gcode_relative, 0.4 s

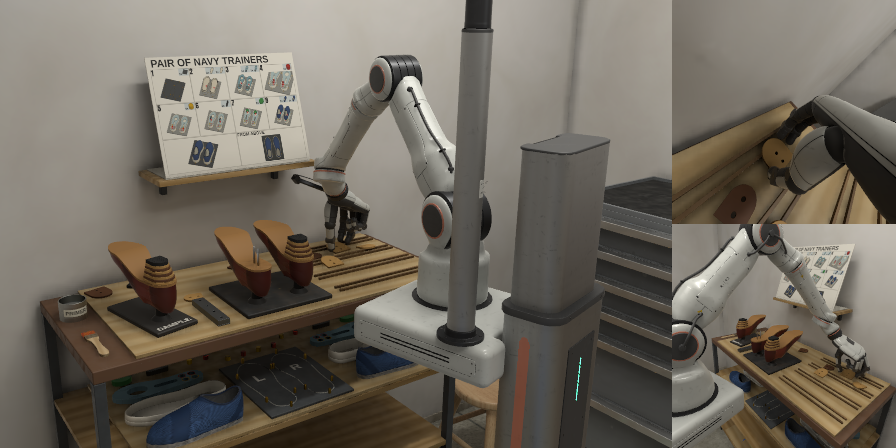R 659 -307 38, 12 0 -99, 22 -98 3, 56, tips 21 28 176, 34 105 178, 9 105 178, -14 57 94, -30 56 84. Base. Camera -719 1252 717, 64 -72 -29, -75 -67 0

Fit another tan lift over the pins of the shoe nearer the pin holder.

G91 G1 X0.7 Y-0.1 Z-3.2 A0.0 B0.0 C0.0 S33.8
M100 (thumb) 0.0 7.6 0.2
M100 (index) 0.1 -0.3 0.1
M100 (middle) 0.0 -7.8 0.1
